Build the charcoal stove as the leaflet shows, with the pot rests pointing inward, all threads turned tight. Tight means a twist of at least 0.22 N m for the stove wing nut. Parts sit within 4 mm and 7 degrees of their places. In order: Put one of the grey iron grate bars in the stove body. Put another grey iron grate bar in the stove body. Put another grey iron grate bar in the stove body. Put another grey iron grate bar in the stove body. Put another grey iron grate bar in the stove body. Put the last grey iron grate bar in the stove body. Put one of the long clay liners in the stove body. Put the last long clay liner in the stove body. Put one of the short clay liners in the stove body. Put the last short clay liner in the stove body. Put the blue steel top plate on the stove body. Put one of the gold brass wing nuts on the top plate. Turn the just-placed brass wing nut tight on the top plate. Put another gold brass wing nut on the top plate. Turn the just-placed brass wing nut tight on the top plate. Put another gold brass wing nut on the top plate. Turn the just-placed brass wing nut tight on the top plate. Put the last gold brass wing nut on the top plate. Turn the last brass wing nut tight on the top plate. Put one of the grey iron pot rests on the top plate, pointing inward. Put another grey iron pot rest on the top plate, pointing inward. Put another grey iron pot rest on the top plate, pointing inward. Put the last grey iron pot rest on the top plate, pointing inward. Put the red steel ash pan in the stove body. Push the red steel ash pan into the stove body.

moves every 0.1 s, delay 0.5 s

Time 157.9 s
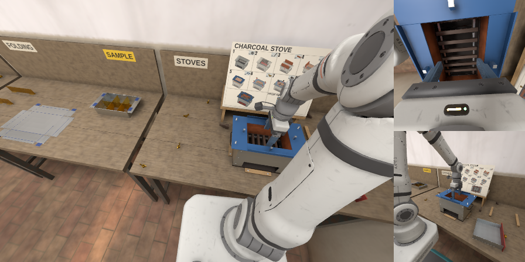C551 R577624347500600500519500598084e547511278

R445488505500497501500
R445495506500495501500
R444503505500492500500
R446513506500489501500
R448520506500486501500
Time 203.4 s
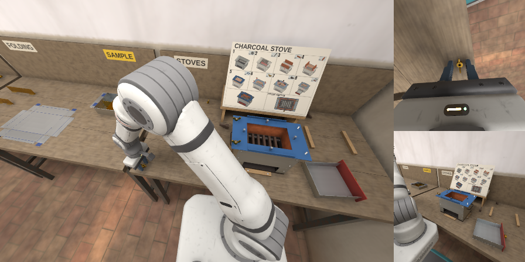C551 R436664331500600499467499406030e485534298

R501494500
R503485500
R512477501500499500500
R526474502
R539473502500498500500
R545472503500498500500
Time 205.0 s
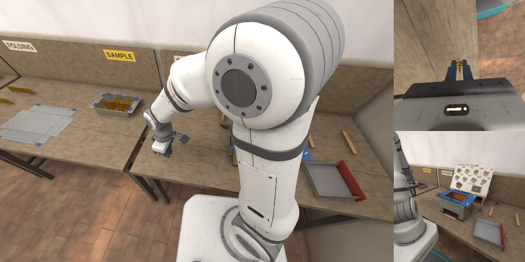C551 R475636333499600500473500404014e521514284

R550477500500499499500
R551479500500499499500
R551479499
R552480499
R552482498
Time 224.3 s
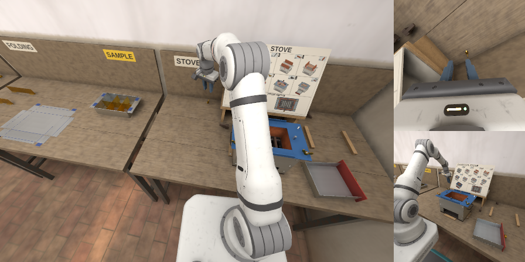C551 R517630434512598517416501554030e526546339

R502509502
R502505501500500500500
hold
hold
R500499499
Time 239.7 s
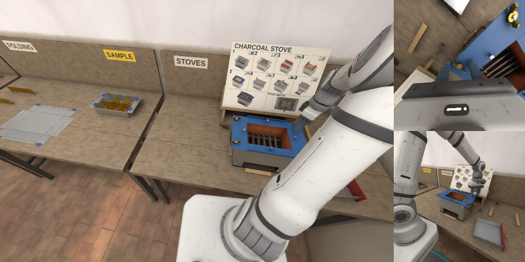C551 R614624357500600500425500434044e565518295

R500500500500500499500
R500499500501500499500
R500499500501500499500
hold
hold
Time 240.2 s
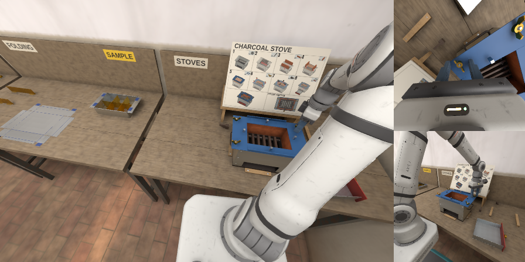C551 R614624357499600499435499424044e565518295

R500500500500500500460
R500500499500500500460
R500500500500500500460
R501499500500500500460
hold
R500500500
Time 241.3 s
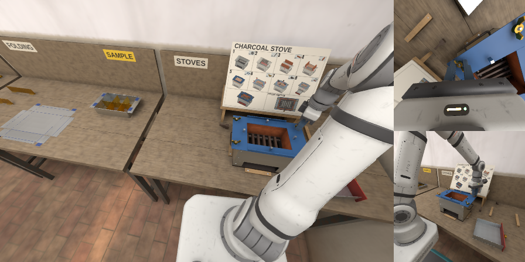C551 R614624357500600500435500424014e564517294

R500500500500554500500
R500500501500556500500
R500500501500556500500
R500500501500557500500
R500500501500557500500
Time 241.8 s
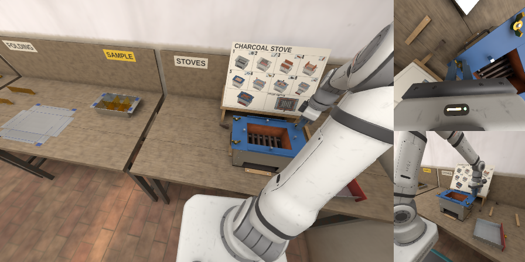C551 R614624357500600500421500439013e564517294

R500500501500556500500
R500500501500556500500
R501500501500557500500
R501500501500557500500
R501500500500556500500
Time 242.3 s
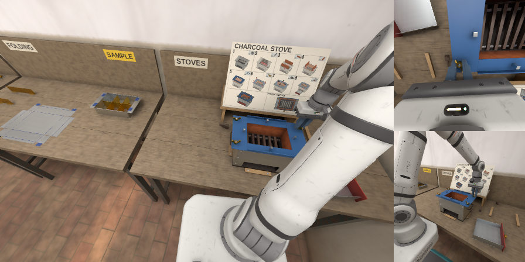C551 R614624357500600500406500534013e564517294

R501500500500556500500
R501500500500557500500
R501500500500557500500
R501500500500556500500
R501500500500556500500
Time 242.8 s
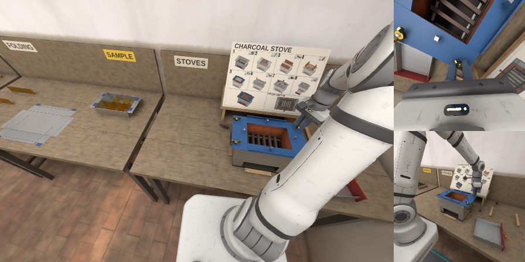C551 R614624357500600500478500598013e564517294

R501500500500555500500
R501500500500546500500
R501500500500535500500
R501500500500527500500
R500500500500522500500
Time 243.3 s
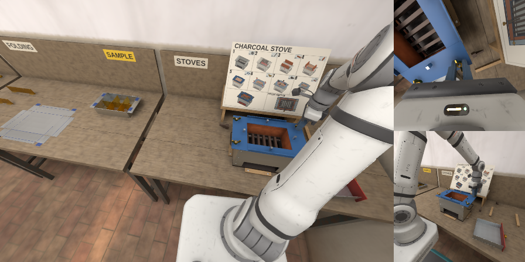C551 R614624357500600500570500571013e564517294

R500500500500516500500
R500500500500496500500
hold
R500500500500494500500
hold
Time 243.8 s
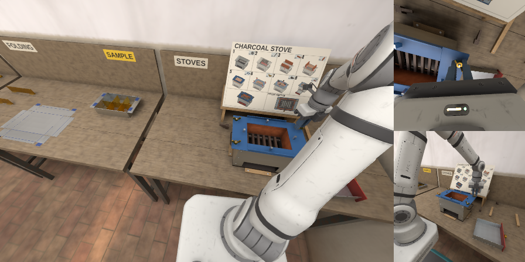C551 R614624357500600500599500511013e564517294

hold
R500500500500499500513
hold
hold
hold
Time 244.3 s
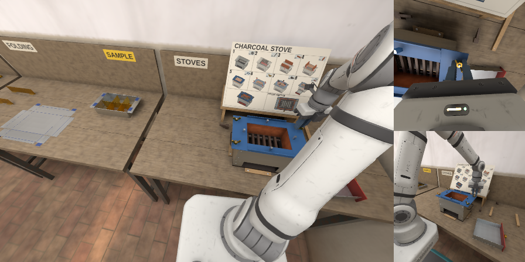C551 R614624357500600500599500511013e564517294

hold
hold
R500490500
R503480500500501500510
R512476501502503502500
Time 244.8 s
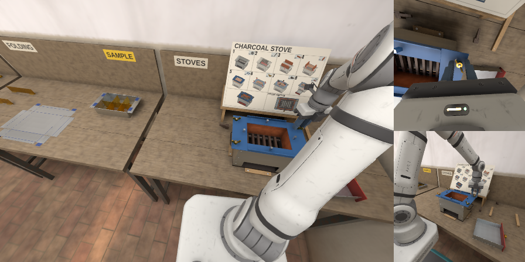C551 R614624357500600500599500512026e564517294

R523482503504507504500
R535496507507512507500
R539512509510516509500
R536529505510515508500
R527541500508511505500
R515548499505507502500
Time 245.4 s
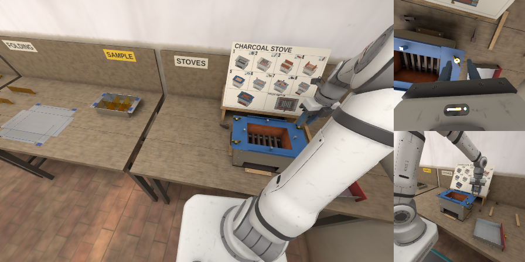C551 R618616358498600503600502507036e565517292

R506551502502504501500
R499550506
R496545508
R496533506
R498520503
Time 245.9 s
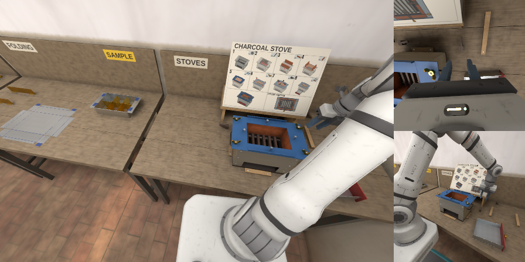C551 R634631359489598519598514487036e580524298

R499510502
R499505501
hold
hold
hold
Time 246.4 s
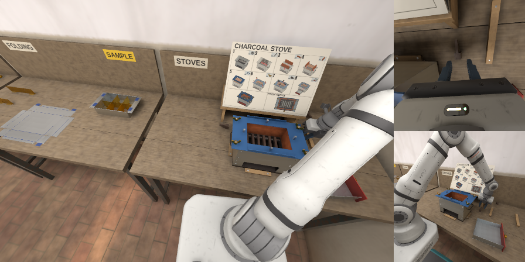C551 R633651362489598519598514486036e587532305

R500500500
R500501501
R498506503
R497513505501499500500
R497518505
R497518504
R498515503
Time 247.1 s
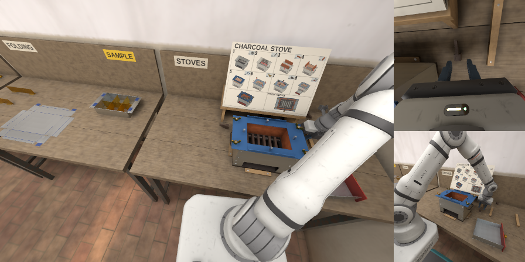C551 R633653363489598519598514486036e588533306

R498511502
R499507501
R499503501
R500501500
hold
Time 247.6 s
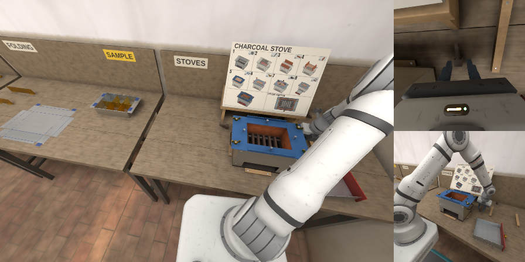C551 R631660365489597520598514487036e590536310

hold
R500500500
R500500500500500500464
hold
hold
hold
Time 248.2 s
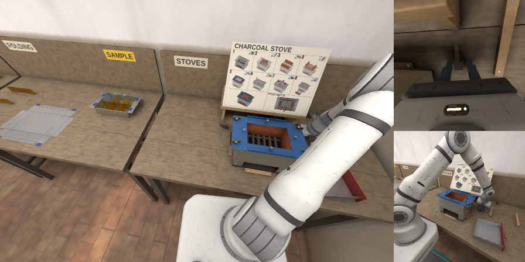C551 R631662365489597520598514487036e591537311

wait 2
R500499500
R501491498
R502479496
R504464493
R505455490500498500500
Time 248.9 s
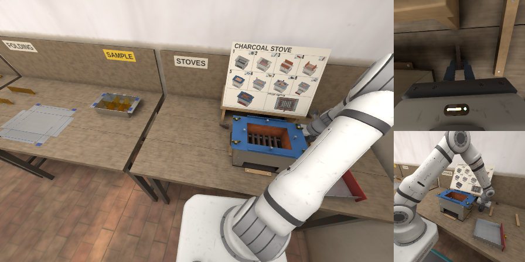C551 R631662365489597520598514487019e591537311

R504450488500494499500
R502449487500488499500
R500450484500479498500
R497451482500470497500
R493453480500463497500
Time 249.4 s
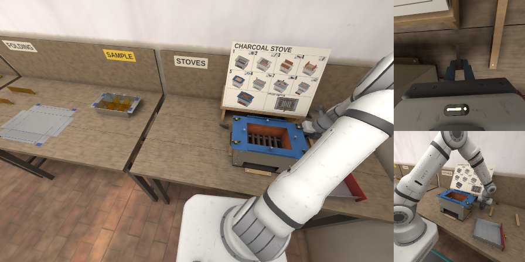C551 R632650362489597520598514488019e587531305

R489455480501460497500
R482458481501460497500
R473462481502461497500
R464477481502460497500
R459493480503459498500
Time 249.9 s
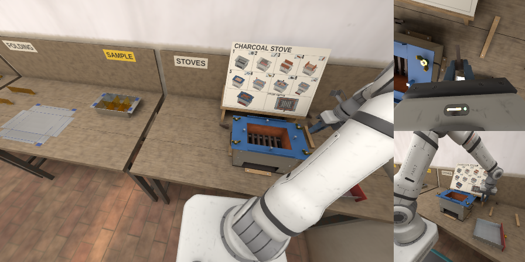C551 R631624354486598514595510529019e577522294

R459507482503462499500
R464513484503467499500
R475513489502477499500
R486509494501487500500
R494506498
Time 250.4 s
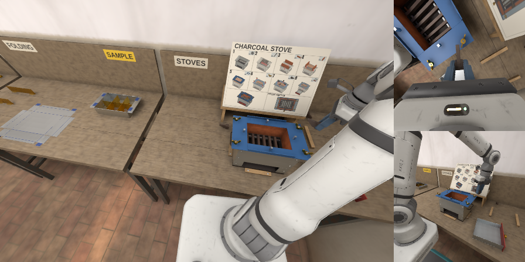C551 R617610344484598507553503585019e563514284

R498504499500498500500
R500502500
R501500500500500500500
hold
R500500500
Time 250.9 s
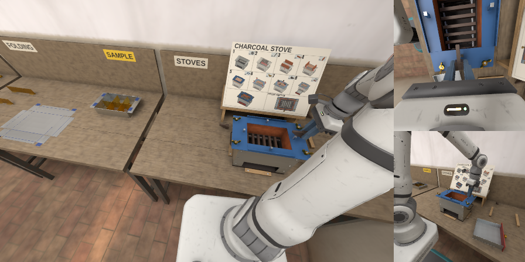C551 R605615339483598504519500598019e557512280

hold
hold
hold
R495500505
R491501510
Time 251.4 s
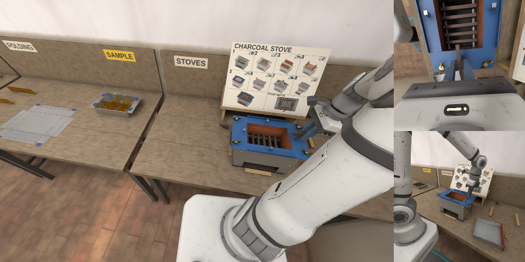C551 R605616339483599503519500598019e557512280

R492503509
R497504504
R500504500
R500504500
R500504500
R500504500
hold
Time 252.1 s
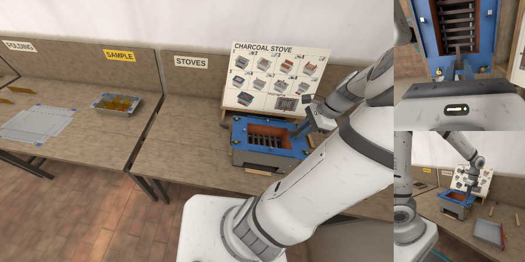C551 R602617342483599503519500598019e557513281

hold
hold
R500504500
R500507500
R500508500
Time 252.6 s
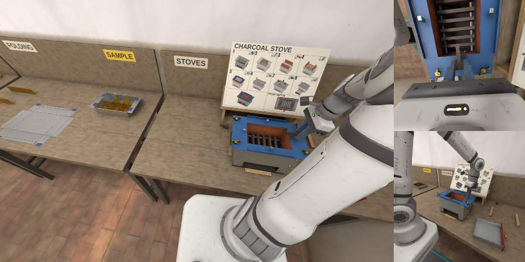C551 R603619342483599503519500598019e558513282

R500506500
R500504499
R500502500
hold
R500500500
hold
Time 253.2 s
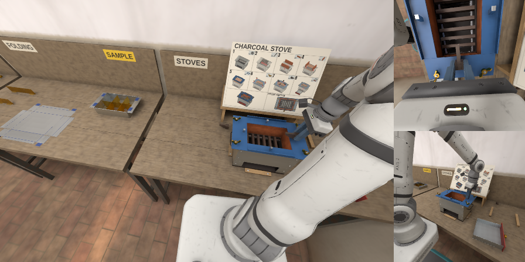C551 R603622342483599503519500598019e559513283

hold
R500500500500500500511
hold
hold
hold
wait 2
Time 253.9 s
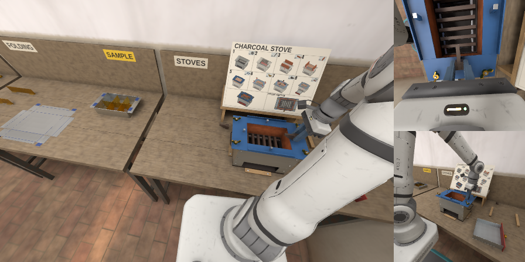C551 R603622342483599504519500598019e559513284

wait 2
R502489499
R505478500500499500506
R513470503500496499500
R523472509500492498500
R535484517499486496500
R544499523499482495500
